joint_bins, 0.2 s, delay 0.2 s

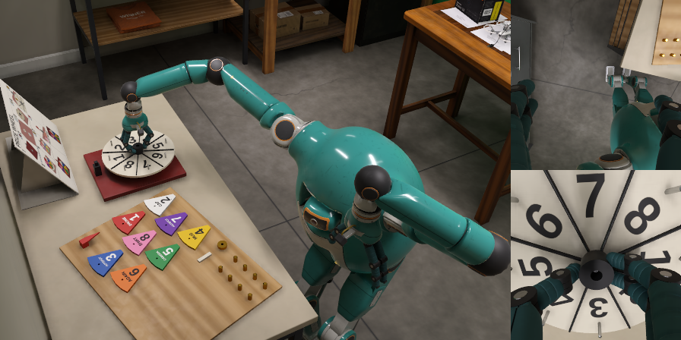R joints 65 109 -72 67 117 -73 -16, 361 -703 92, 1 -1 -100, 98 -18 1, 25, tips 0 -23 145, 12 19 146, -12 19 146. L joints 158 93 -92 108 -48 115 -35, 330 290 411, 0 0 -100, 0 -100 0, 126, tips 0 75 145, 12 -74 147, -12 -74 147. Torso joints 434. Base. Camera 1051 797 1426, -48 -58 -67, -79 62 3

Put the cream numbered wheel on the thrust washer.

126 126 127 127 129 130 128 21 128 128 128 128 128 128 128 128 128 128 128 128 128 128 128 128 255 128 128 128 128 128 128 128 128 128 128 128 128 128
